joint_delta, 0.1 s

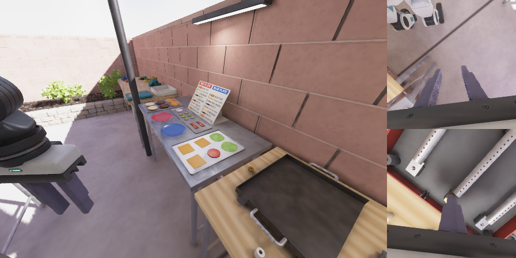R joints 104 141 -94 98 -100 96 166, 35 -669 923, 0 0 -100, 48 88 0, 0. L joints 115 68 -94 128 -70 100 -118, 330 271 1064, 0 0 -100, 0 100 0, 47. Torso joints 385. Base. Camera 159 -2 1376, 85 -3 -52, -3 -100 0

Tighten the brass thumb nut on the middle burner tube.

R496500504501503500486500 B500500500
